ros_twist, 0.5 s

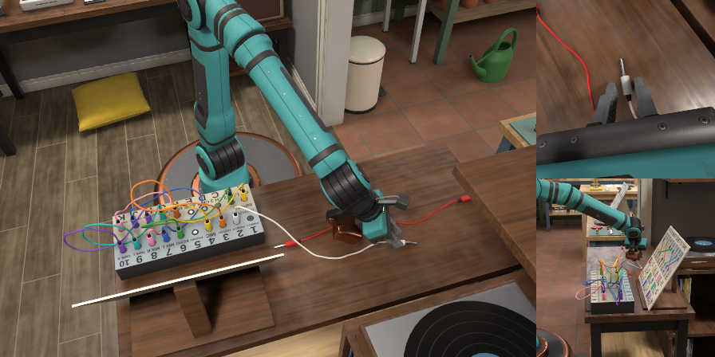R 527 501 830, 2 59 -81, 100 -4 0, 25. Camera 1148 280 1726, -67 -7 -74, -5 100 -6

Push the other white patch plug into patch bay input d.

twist: {linear: {x: 0.000, y: 0.001, z: -0.015}, angular: {x: 0.00, y: 0.00, z: 0.02}}
gripper: {position: 0.025}
